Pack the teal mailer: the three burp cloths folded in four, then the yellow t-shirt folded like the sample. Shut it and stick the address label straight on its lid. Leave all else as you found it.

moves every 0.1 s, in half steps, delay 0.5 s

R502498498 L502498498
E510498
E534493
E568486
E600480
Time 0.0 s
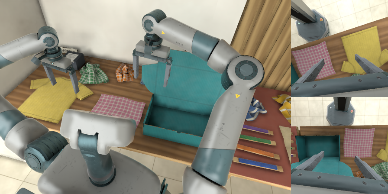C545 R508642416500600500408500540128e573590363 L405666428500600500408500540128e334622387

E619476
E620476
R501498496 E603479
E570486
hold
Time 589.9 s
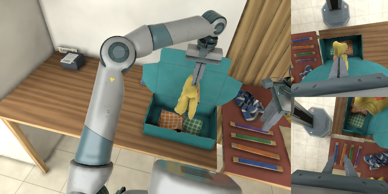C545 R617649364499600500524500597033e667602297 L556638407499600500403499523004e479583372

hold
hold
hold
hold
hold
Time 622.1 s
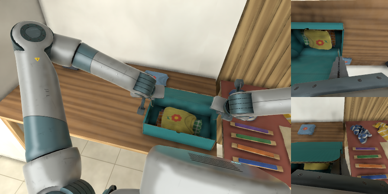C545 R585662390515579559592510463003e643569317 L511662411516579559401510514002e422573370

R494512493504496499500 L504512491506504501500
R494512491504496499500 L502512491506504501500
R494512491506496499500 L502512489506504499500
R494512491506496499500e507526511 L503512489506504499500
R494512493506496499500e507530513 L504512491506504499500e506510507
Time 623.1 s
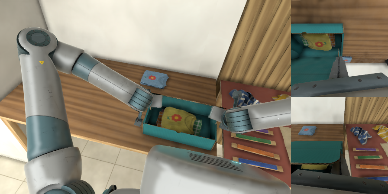C545 R585667387517573567593511465003e644575321 L510667408519572566402511516002e423579373

R494512493505496497500e501524512 L502512491506504501500
R494512493505496497500e499522513 L502512491506504499500
R492512494 L502512491506504499500
R492512494504496499500 L502512491506504499500
R492514494506496499500 L502512491
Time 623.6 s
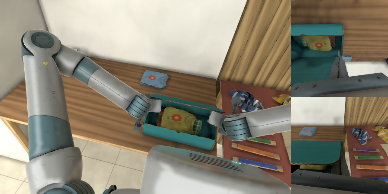C545 R585669386517569570593511466003e645580323 L509669407520569570402511518002e423582375

R494512493506496499500e505534513 L504512491504502501500e503530512
R494512493506496499500e507536511 L504512491506502499500
R495512495506496499500e506536509 L504512491506504499500
R495514495506496499500e504534509 L502512493506504499500
R495512495505496497500e502534510 L502512493506504501500e500532508
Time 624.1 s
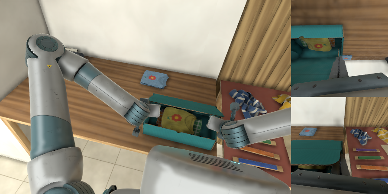C545 R584671385518565574594511467003e644584326 L509672406521565573402511519002e424586377

R495512495505496497500e502534510 L502512493506504501500e500536510
R495510495e504528507 L502510493e498532507
Re503516503 L503506495502502500500e499518504
hold
hold
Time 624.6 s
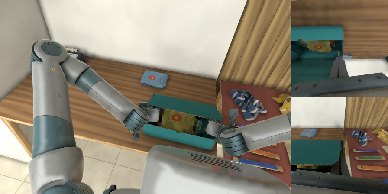C545 R584674384519561577594511468003e645591328 L509674405522561576403511520002e424592379

hold
R496500499500496498512 L503498497501504504512
R498502500499494494500 L501498498502506508500
R500502500498494492500 L500498498502508510500e498500499
R504500499498494490500 L498498499502508510500
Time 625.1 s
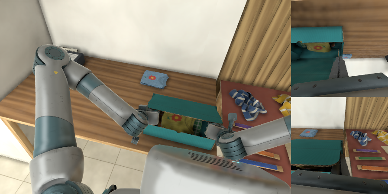C545 R584675384519559578594510469002e645594329 L509676404522559578403511520002e424596380

Le489510498
hold
hold
hold
hold
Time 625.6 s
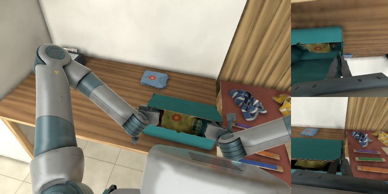C545 R584676384519559578596507471015e644594330 L509676404522559577403506524015e424596380

hold
hold
hold
R500498500
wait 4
R497500497498500500500 L499500496
R494498483492500502500 L495498487492500502500
R490498467483500504500e503476489 L492498475483500504500
R490496457477498508500e507466478 L490494467475500506500
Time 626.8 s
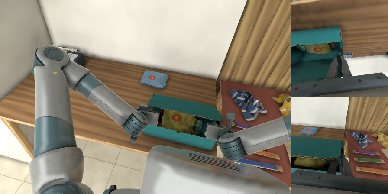C545 R584676384520559578596505472015e644593329 L509675404523559577403505525015e424596380

R490494457475498508500 L490494465473500507500
R494494466473500509500 L492496467471500509500
R496494476473500507500 L493496471473500509500
R508494484477500506500 L497494472479500507500
R524490488482498502500 L499492471485502506500e504472491
R546488485485498499500e540480445 L507488471489502505500e515472494
